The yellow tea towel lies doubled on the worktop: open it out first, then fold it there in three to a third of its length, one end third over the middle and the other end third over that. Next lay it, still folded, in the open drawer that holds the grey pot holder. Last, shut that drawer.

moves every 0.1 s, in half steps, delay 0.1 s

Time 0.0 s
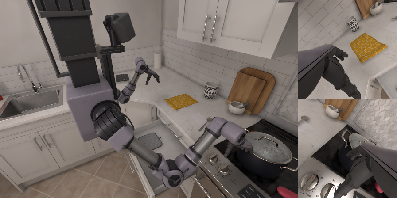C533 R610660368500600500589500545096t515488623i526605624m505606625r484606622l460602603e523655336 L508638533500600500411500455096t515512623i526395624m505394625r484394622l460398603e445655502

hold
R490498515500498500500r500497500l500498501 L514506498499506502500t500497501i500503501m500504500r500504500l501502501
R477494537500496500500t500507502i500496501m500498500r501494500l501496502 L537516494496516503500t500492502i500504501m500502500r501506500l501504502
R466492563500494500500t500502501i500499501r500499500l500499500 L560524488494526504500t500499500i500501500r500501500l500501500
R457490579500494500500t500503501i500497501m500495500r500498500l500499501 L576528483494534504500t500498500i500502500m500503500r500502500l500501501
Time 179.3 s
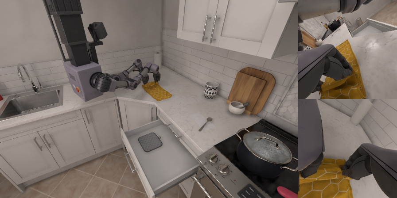C533 R520676617499600500524500597000t515539625i521552626m505551626r489547621l472549609e461644538 L488674603506599490446512583000t514457624i521450625m505450626r489453621l472452609e415649581

L497500505
hold
hold
hold
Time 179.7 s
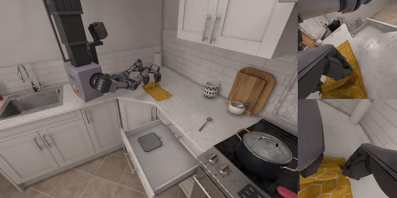C533 R520676618499600500524500597000t515539625i521552626m505551626r489547621l472549609e461644538 L488674603506599490446512583000t514457624i521450625m505450626r489453621l472452609e415649581

hold
hold
R507504490500498500500 L505504489495500502500
R516510477 L512510477487498503500
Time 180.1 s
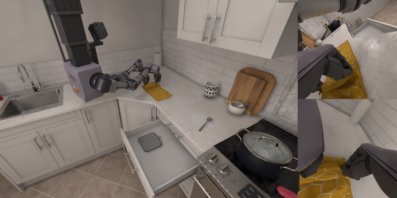C533 R520676617499600500524500597000t515539625i521552626m505551626r489547621l472549609e461644538 L488674603506599490446512583000t514457624i521450625m505450626r489453621l472452609e415649581

R523516464501496498500 L519514467480498503500
R524518461501496498500 L519518463479498503500
R523520464500496500500 L518520464481500497500
R522520471 L515522470484502492500
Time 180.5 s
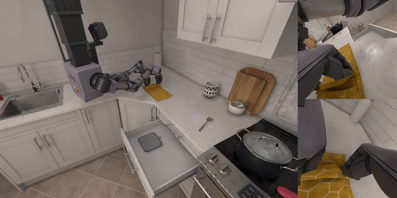C533 R525679610500600500522500598000t515539625i521552626m505551626r489547621l472549609e464649534 L491677595504597477444522580000t514457624i521450625m505450626r489453621l472452609e416648580

R518522473500498500500 L511524474488504489500
R515524479 L508524479491506487500
R510518485 L505520485493504487500
R507512490t503523491 L505514491495502493500i499512495
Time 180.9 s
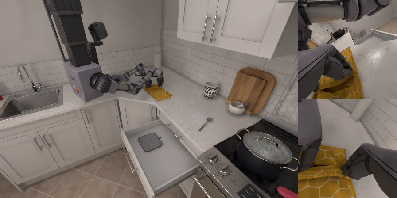C533 R528683606500600500520500598000t515539625i521552626m505551626r489547621l472549609e466652531 L494681590510595469448531580000t514457624i521450625m505450626r489453621l472452609e415650580

Rt502515494i499493497m500500498r500505501l499505501 L502506496497500496500t503491496i500505498m500499499r500495501l499495501
R501504498t501499498i501506499m500510499r499514501l498512501 Lt502506499i501492500m500488501r499486501l498490501
Rt500487499i501514500m500515499r498518501l496520501 L500500500t501518501i501485501m500486501r498482501l496482501
Rt500484500i502516499m500514500r499512500l497512500 Lt501518501i501486500m500483501r499489500l497487500
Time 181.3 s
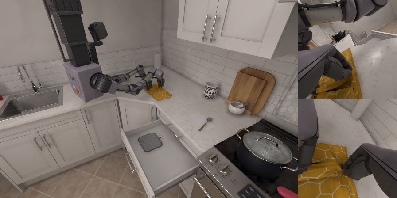C533 R529685604500600500520500598000t515540624i521554626m505554625r489553622l470554610e466653530 L494683589513593467450535579000t514457623i521447626m505448625r489447622l471447610e414651580

Rm500509501r499509499l499505499 Li501489500m500490500r499491499
Ri500504500l499503499 Ll499495499
Rt500499500
Lr500499500
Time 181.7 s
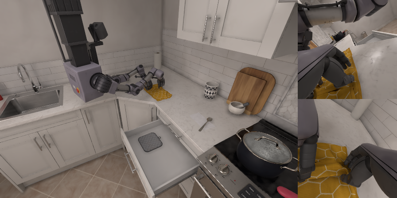C533 R529685604500600500520500598029t515525624i522569625m505568626r487568621l468567610e466653530 L495683589514593467450535579027t515474624i522432626m505432626r487432622l468433609e414651580

hold
R500496500 L500498500
R500484500 L500484500
R499468502 L500468500
R497458505500504500500 L496458503502500501500
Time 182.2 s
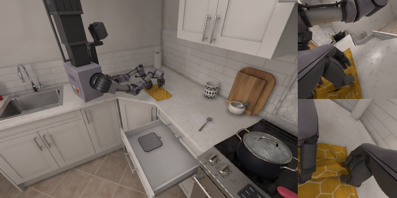C533 R529684604500600500520500598028t515525624i522568626m505568626r487569621l467569610e466652530 L494682589513593467450535579028t515475624i522431626m505432626r487431622l467430609e414651579

R495454511500508500500i500499500m500499500r500499500l500499500 L490456506505500507500i500501500r500501500l500501500
R486462522500516500500t500501501 L480466512511496514500
R480468530500524500500 L474476516515494519500t500499501m500501500
R481480529500522500500t500501500 L475488514513494518500
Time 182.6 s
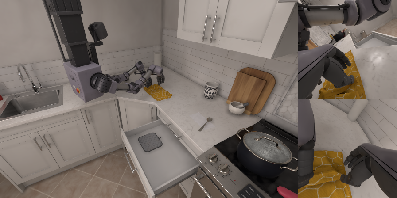C533 R527675607500600500526500596028t515525624i522568626m505568626r487568621l467569610e465650533 L492674590509595471448530580028t515475624i522432626m505432626r487432621l467431609e415650579

R487488520500516500500 L482492509511496514500t500499500
R495494509 L491496504
R498498504
hold
